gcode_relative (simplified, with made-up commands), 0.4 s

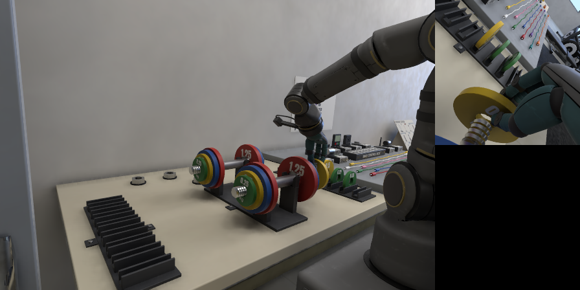R 342 -93 126, 0 -3 -100, -1 -100 3, 6, tips 13 30 104, 20 49 105, 6 49 106. Base. Camera -78 557 301, 80 -57 -18, -57 -82 4

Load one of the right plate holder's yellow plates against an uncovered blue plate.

G91 G1 X0.3 Y18.9 Z-0.9 A0.0 B0.0 C0.0 S0.0
